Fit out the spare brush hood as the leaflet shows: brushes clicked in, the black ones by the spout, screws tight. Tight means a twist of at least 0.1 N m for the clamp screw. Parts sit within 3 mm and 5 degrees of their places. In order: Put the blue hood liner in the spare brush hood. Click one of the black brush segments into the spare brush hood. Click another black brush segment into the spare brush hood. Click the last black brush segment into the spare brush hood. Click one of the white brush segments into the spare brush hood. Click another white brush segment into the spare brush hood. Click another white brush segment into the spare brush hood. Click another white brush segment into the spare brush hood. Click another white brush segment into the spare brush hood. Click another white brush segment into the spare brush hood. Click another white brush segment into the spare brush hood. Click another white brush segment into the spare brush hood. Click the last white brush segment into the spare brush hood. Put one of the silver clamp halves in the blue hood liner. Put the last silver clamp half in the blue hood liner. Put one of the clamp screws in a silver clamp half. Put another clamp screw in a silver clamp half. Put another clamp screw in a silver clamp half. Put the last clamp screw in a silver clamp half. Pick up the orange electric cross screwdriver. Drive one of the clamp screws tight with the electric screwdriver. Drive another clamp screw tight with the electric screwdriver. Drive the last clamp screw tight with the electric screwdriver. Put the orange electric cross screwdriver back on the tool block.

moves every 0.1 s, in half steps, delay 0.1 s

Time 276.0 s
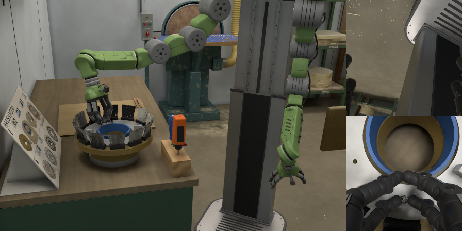C522 R433651609527594478436500423000t518492646i518505646m482512646r482489646e488587652 L642735630523585548403523506126t518574647i518426647m482426647r482574647e644623648

hold
hold
Rt500501499i500498499m500495498r500505498
Rt500496500i500504500m500499499r500500499
R503498501t500491501i500511501m500504500r500496500
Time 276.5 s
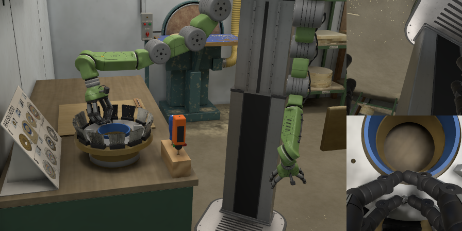C522 R433652609526594478436500423000t518492646i518505646m482512646r482489646e488587652 L642735630523585548403523506126t518574647i518426647m482426647r482574647e644623648

Rt500490501i500512501m500505500r500494500
Rt500493501m500506501r500494501
Rt500498500r500495501
Rm500504501r500496501
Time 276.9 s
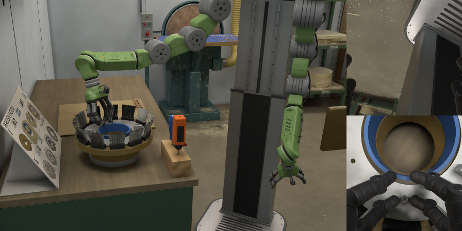C522 R433652609527594478436500423018t518482647i518516647m482515646r482485646e488587652 L642735630523585548403523506126t518574647i518426647m482426647r482574647e644623648

Ri500499500
Ri500499500r500497500
Rm500502500
hold
R503496501m500501500r500500501
R503492501r500501500
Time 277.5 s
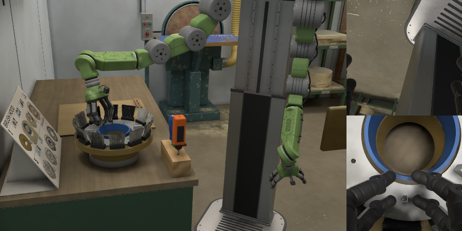C522 R433652609527594478436500423018t518482647i518517647m482518646r482481646e488587652 L642735630523585548403523506126t518574647i518426647m482426647r482574647e644623648

R503482503m500499500r500502500
R503466503
R506452513502498499500
R508440527502496499500m500499500r500501500
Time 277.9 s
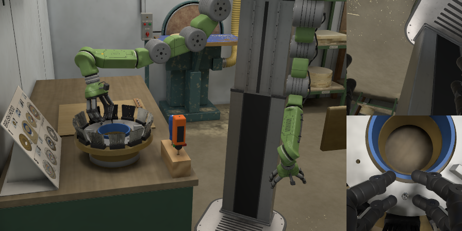C522 R433647609526594478436500423018t518483647i518517647m482518647r482482647e488587652 L642735630523585548403523506126t518574647i518426647m482426647r482574647e644623648

R511438550500496500500
R517444571500494500500
R520460594502492499500
R524480612502490499500e527480549 Le500502500
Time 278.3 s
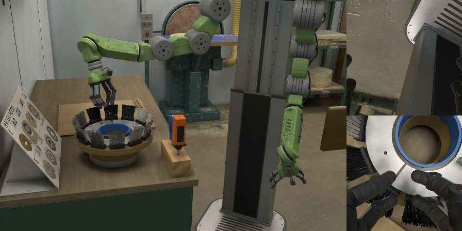C522 R435636621526594479439499421018t518483647i518517647m482517647r482483647e491585657 L642735630523585548403523506126t518574647i518426647m482426647r482574647e644623648

R526500622501488497500e531478554 Le500504500
R526514626501488497500e528484553 Le500504500
R526522626502488499500e527492549 Le500504500
R526526626502488499500
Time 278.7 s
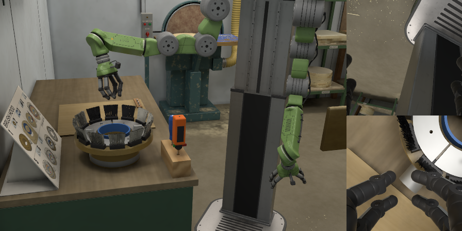C522 R440636647528594481445499416018t518483647i518517647m482517647r482483647e498582668 L642735630523585548403523506126t518574647i518426647m482426647r482574647e644624648

R526530626502488499500
R526530626504488498500
R528530626504488498500
R526530626502488499500
